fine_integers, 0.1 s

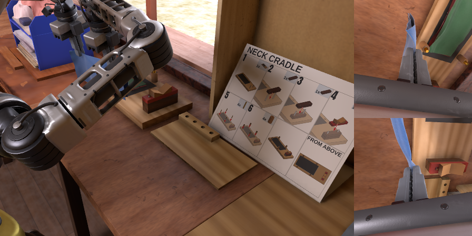R 468 -57 1105, 19 0 -98, 97 -12 19, 2. L 489 98 1104, 19 -1 -98, 96 -20 19, 2. Base. Camera -232 -684 1517, 73 41 -56, 49 -87 1
46799,-5716,110471,22523,19912,2139,227,48899,9800,110424,23242,19000,2106,233,0,0,0

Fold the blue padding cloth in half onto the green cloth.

47244,-3717,110765,22730,19387,2451,388,49849,11738,110719,23375,18598,2307,467,-2,-2,-5
